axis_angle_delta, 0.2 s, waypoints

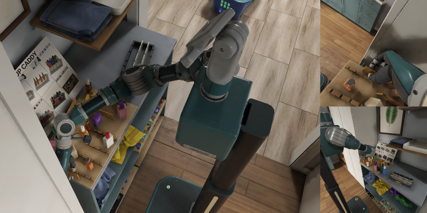R 476 218 49, -18 -1 -98, -2 100 0, 16, tips 15 31 125, 24 62 125, 7 62 125, -10 40 66, -21 39 59. Base. Camera 42 571 1321, 15 -52 -84, -93 -36 6

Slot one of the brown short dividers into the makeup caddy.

position: 0.0 0.0 0.0; gripper: 1.0; thumb: 0.0 0.6 0.0; index: 0.0 -0.5 0.0; middle: 0.0 -0.5 0.0; ring: 0.0 0.0 -0.1; little: 0.0 0.0 -0.1
base: 0.0 0.0 0.0
